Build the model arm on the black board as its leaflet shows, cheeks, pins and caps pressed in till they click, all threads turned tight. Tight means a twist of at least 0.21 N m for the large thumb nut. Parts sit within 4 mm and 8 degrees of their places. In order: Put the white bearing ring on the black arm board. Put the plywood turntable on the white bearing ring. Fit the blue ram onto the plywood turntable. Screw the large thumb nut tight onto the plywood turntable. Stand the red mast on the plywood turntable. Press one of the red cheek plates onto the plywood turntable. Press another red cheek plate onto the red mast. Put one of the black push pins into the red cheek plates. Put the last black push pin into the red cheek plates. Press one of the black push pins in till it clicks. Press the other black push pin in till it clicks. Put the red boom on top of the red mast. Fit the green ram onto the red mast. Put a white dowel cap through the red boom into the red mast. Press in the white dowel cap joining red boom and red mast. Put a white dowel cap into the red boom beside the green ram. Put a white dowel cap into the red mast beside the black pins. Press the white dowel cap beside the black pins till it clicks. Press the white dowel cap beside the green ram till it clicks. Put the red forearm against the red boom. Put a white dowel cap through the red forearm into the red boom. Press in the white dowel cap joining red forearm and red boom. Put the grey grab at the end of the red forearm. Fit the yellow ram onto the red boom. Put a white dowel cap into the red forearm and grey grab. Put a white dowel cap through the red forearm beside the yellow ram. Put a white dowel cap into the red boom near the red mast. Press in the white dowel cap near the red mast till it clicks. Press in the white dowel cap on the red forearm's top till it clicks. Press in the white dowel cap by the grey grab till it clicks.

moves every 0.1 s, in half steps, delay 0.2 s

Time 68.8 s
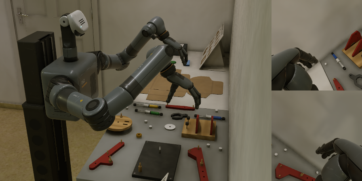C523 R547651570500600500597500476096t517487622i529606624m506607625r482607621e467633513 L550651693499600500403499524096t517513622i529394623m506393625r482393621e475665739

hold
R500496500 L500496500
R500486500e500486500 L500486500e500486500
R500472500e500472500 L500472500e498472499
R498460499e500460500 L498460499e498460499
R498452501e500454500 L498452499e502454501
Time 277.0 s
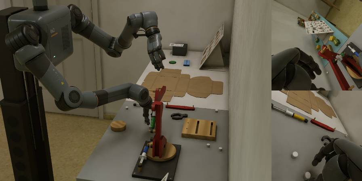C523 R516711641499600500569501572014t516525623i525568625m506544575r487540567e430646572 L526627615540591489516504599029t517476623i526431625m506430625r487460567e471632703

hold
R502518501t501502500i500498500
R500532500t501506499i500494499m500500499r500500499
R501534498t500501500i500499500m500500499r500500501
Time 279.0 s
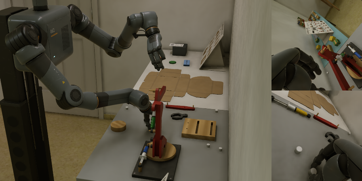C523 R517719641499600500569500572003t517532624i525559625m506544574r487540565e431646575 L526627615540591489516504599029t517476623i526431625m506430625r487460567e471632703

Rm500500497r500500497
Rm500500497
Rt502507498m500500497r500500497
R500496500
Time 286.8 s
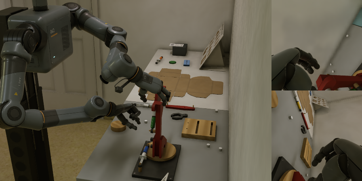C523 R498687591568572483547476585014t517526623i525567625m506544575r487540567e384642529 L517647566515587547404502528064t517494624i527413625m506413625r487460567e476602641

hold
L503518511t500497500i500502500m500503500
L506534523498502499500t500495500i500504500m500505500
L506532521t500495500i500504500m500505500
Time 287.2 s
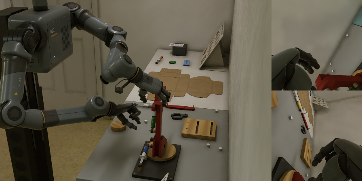C523 R498687591568572483547476585014t517526623i525567625m506544575r487540567e384642529 L517648566515587547404501527064t517494624i527413625m506413625r487460567e476601640

L504522514t500495500i500504500m500505500
L501510504t500496500i500505500m500505500
Lt500496500m500505500
Lt500496500i500505500m500505500
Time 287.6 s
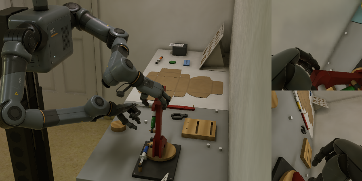C523 R498687592568572483547476585014t517526623i525567625m506544575r487540567e384642529 L518654570515587546404502528053t517488624i527418625m506419625r487460567e478605645

Lt500496500i500505500m500506500
Lt500501500i500505500m500501500
Li499506500
Lt500496500i500501500m500503499
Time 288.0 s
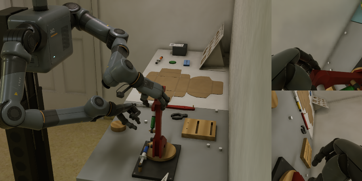C523 R498687591568572483547476585014t517526623i525567625m506544575r487540567e384642529 L518654569515587547404502528045t517486624i526424625m506424625r487460567e478605645

Lt501485498i500505499m500508498r500500498
Lt502475496i499509498m500512497r500500497
Lt503470493i499514497m500514495r500500497
Lm500514495r500500497
Lt503471493i499516497m500517495r500500497
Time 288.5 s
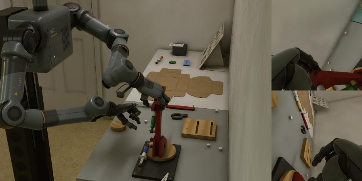C523 R498687591568572483547476585014t517526623i525567625m506544575r487540567e384642529 L518654569515587547404502528042t517483623i526425625m506425625r487460565e478605645

Lr500500497
Lm500516495r500500497
Lr500500497
Lt502480496i499510498m500510497r500500499
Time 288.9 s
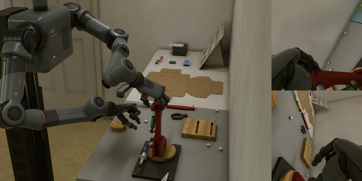C523 R498687591568572483547476585014t517526623i525567625m506544575r487540567e384642529 L518654569515587547404502528041t516483624i526426625m506426625r487460561e478605645

Lt500495500i500502500m500503500r500500501
Lt500501500i500499500m500499500r500500502
Lt500501500i500499500m500499500
Lt500501500i500498500m500498500
Lt500502500i500498500m500498500
Lt500506500i501493500m500493500r500500502
Lt501508500i501491500m500491500r500500504
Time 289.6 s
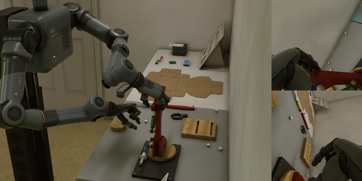C523 R498687591568572483547476585014t517526623i525567625m506544575r487540567e384642529 L518654569515587547404502528046t516486624i526423625m506423625r487460561e478605645

Lt501505500r500500504
Lr500500503
Lr500500502
hold
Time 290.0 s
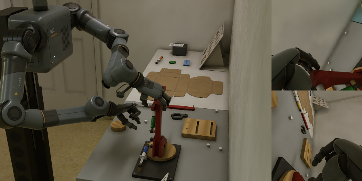C523 R498687591568572483547476585014t517526623i525567625m506544575r487540567e384642529 L518654569515587547404502528061t517492624i527415625m506415625r487460565e478605645

Lr500500501
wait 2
R508510528502500507500t500499500 L497478491
R515520559505500516500 L493454481499502502500
R522528586507500525500 L493428483492506506500
R525534604507498531500e606506529 L498410499484512510500e534454533
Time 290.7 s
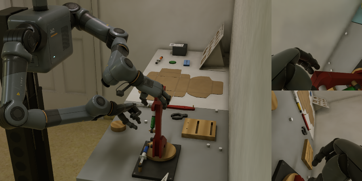C523 R500690598564576485548477585014t517525623i525567625m506544575r487540567e391643531 L517649567515587546404501528062t517493624i527414625m506414625r487460566e478603643

R523530608509498532500e605502539 L509420545479516514500e556460589
R523526603509500532500e594504550 L517440587474518517500e559492633
R523526608510502535500e589506565 L524456614470520516500e544518662
R524522614512506537500e585502583 L524466627470522516500e521528676
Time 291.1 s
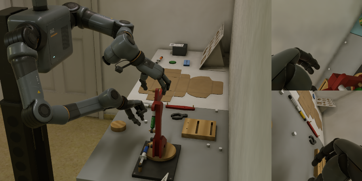C523 R504697620544589490552483584014t517525623i525567625m506544575r487540567e412645540 L519633575511595530408498539062t517493624i527414625m506414625r487460566e488597661

R525524615513512540500e579500598 L522480632472528516500e494538676
R529528611513518540500e568496611 L521490630476534516500e469538668
R525536589512518535500e552492604 L519496615481532513500
R517540560510516528500e534488581 L516498591486528510500
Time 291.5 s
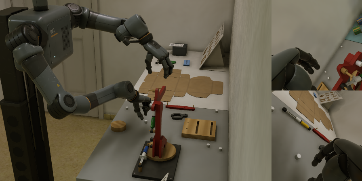C523 R508703643519598496561492579014t517525623i525567625m506544575r487540567e426645555 L523628598504599510417498555062t517493624i527414625m506414625r487460566e489603690

R510532530505510518500e518492551 L511500554492518506500
R505514510502504507500 L504498520497508503500
R502504499501502502500 L501500502
hold
